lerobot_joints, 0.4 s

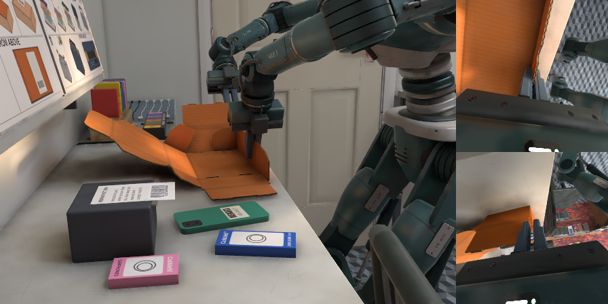R joints 70 71 -91 111 -60 50 -71, 387 -195 89, -1 70 -72, -100 -1 0, 8. L joints 79 32 -104 109 78 -54 -10, 388 23 32, 1 -36 -93, -100 -3 0, 3. Torso joints 393. Base. Camera 612 1005 302, -17 -95 -26, -98 18 -3
{"right_j1.pos": 70.3, "right_j2.pos": 71.1, "right_j3.pos": -91.5, "right_j4.pos": 110.7, "right_j5.pos": -60.3, "right_j6.pos": 50.2, "right_j7.pos": -70.7, "right_grip.pos": 7, "left_j1.pos": 78.9, "left_j2.pos": 32.2, "left_j3.pos": -104.0, "left_j4.pos": 108.9, "left_j5.pos": 77.7, "left_j6.pos": -53.8, "left_j7.pos": -9.8, "left_grip.pos": 2, "t1.pos": 392.8, "forward.pos": 0.0, "left.pos": 0.0, "turn_left.pos": 0.0}

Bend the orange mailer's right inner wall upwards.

{"right_j1.pos": 77.4, "right_j2.pos": 64.9, "right_j3.pos": -94.2, "right_j4.pos": 120.8, "right_j5.pos": -80.9, "right_j6.pos": 54.0, "right_j7.pos": -42.8, "right_grip.pos": 27, "left_j1.pos": 78.7, "left_j2.pos": 31.6, "left_j3.pos": -104.2, "left_j4.pos": 108.3, "left_j5.pos": 77.9, "left_j6.pos": -54.2, "left_j7.pos": -9.9, "left_grip.pos": 0, "t1.pos": 392.5, "forward.pos": -0.1, "left.pos": 0.0, "turn_left.pos": 0.0}
